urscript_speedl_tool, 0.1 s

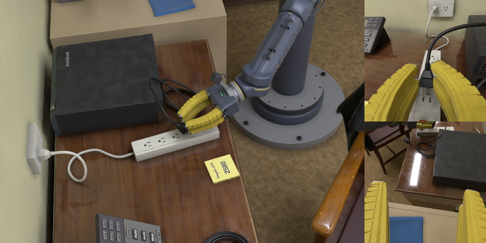R -162 947 1480, 20 67 -72, -98 8 -21, 110. L -57 1145 972, -86 24 -44, -46 -3 89, 20. Camera 1225, -4 76 65, 100 6 0

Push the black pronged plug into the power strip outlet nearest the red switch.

speedl(in_tool([0.000, 0.000, 0.000, 0.00, 0.00, 0.00]), a=5) # right
rq_move(0) # right
speedl(in_tool([-0.019, -0.002, -0.001, 0.00, 0.00, 0.00]), a=5) # left
rq_move(254) # left
